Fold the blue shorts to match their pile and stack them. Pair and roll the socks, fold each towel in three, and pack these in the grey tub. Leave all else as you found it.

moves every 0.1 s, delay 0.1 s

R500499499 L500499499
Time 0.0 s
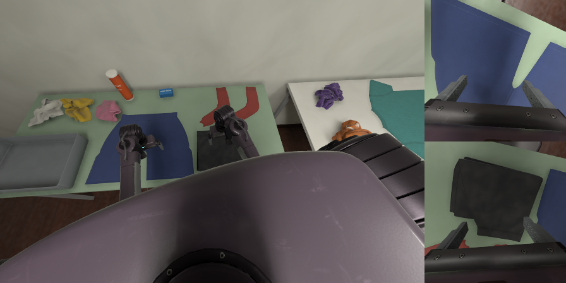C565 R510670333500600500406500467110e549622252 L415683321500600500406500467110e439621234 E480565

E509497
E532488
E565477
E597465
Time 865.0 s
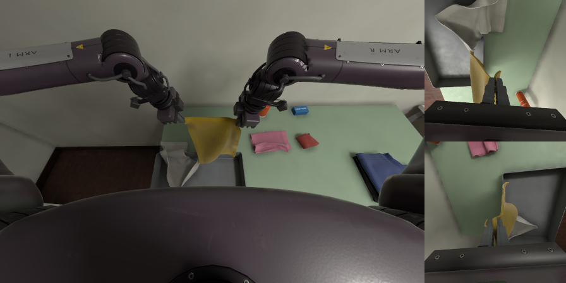C562 R524615331485597517500518402005e602533294 L469614335521596517500483598003e389535290 E500562

hold
hold
hold
hold
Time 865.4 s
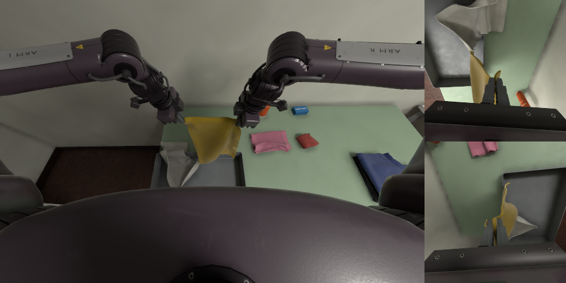C562 R524615331485597517500518402005e602533294 L469614335521596517500483599003e389535290 E500562

hold
hold
hold
hold
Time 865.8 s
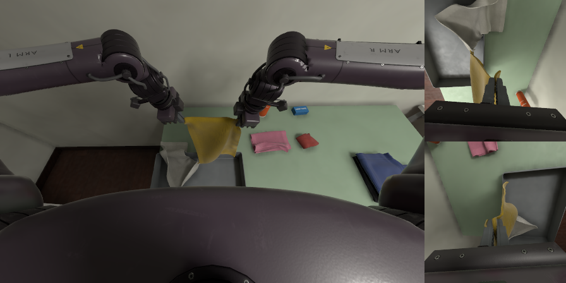C562 R524615331485597517500518402005e602533294 L469614335521596517500483599003e389535290 E500562

hold
hold
hold
hold
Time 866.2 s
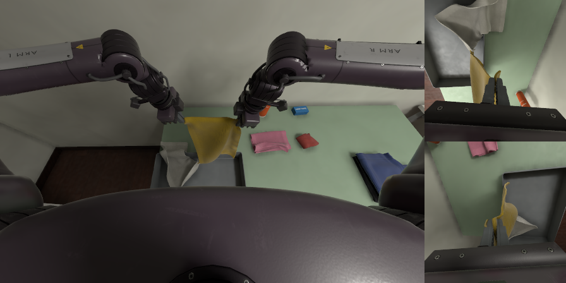C562 R524615331485597517500518402005e602533294 L469614335521596517500483599003e389535290 E500562

R496497499 L497498499
R492495499 L492495500
R487494499501499500500 L488492500501500499500
R484492499 L485491500
R482491499502500501500 L483490500502500499500
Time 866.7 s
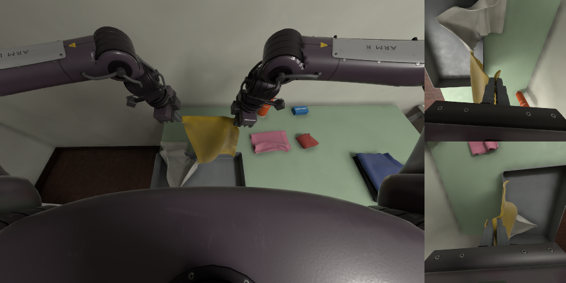C562 R519613331485597518501518402005e597532297 L465612335522596517500482598003e385535286 E500562

R483491499 L484490501
R484492498501500501500e486488506 L485491501501500499500
R484492499501499501500e486482504 L485490501501500499500
R484492499e485488505 L485490501502500499500
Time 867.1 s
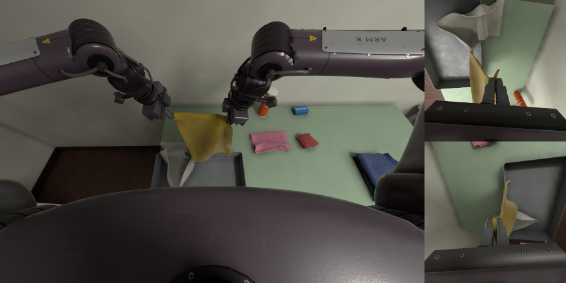C562 R512610331484597519500519402005e592527299 L458609336524595519500481598003e381535280 E500562

R485492499501500501500e487495505 L485491500
R488494499 L488493500
R492496499501500501500 L493494500501500500500
R497497499 L498496500
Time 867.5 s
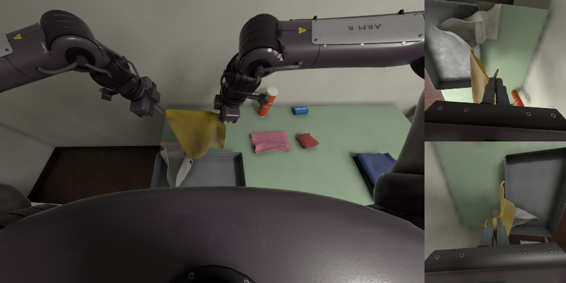C562 R506607331483597520501520402005e588525301 L452605337524595520500479598003e378535275 E500562

hold
hold
L501499498
hold
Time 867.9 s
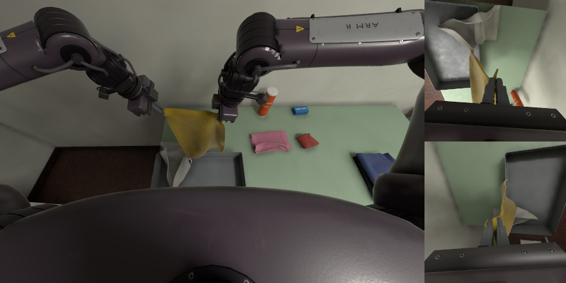C562 R505606331483596520501520402005e587525301 L451604337524595521500479598003e378535275 E500562

hold
hold
hold
hold
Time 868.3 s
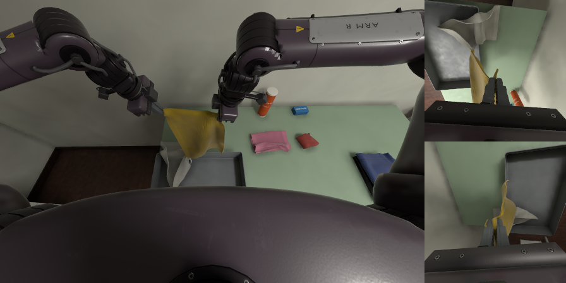C562 R505606331483596520501520402005e588525301 L451604337524595521500479598003e378535275 E500562

hold
hold
hold
hold
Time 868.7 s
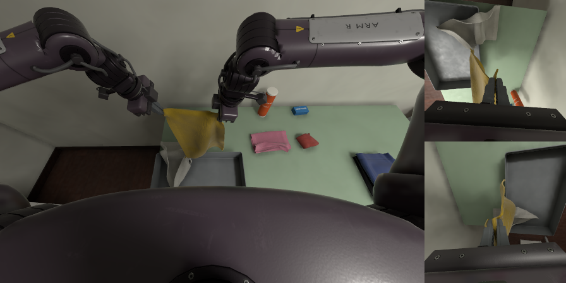C562 R505606331483596520501520402005e588525301 L451604337524595521500479598003e378535275 E500562

hold
hold
hold
hold
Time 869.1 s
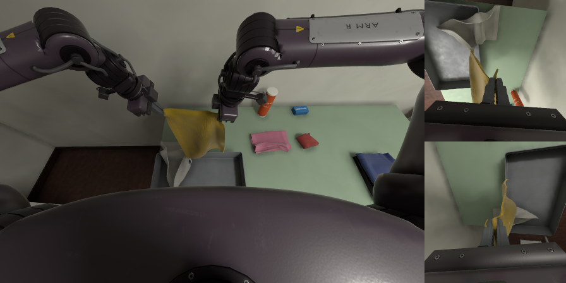C562 R505606331483596520501520402005e588525301 L451604337524595521500479598003e378535275 E500562

hold
hold
hold
hold
